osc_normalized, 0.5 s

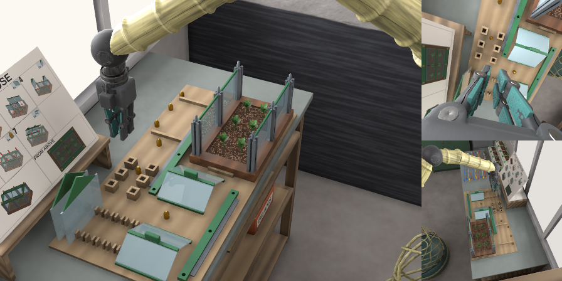R 899 -256 251, -1 0 -100, -89 45 1, 16. Camera 701 896 1188, -2 -76 -65, -100 3 -1

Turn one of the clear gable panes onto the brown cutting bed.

[0.519, 0.481, -0.031, 0.000, 0.000, 0.000, 0.71]
